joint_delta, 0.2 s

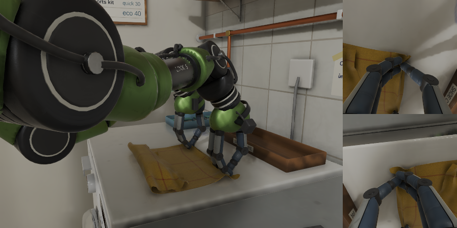R joints -40 59 35 -26 -66 -135, 668 225 18, -3 0 -100, -100 1 3, 0, tips 0 -5 145, 12 0 146, -12 2 147. L joints 21 33 85 13 -81 161, 667 421 18, -3 0 -100, 100 -1 -3, 0, tips 0 10 147, 12 -4 148, -12 -4 148. Torso joints 522. Base. Camera 363 -229 257, 35 91 -21, 93 -36 -1

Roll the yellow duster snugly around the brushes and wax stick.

R500501493500502501500t500527482i500478487m500476486 L500500497500502499500t500472483i500523487m500523487 B500500500
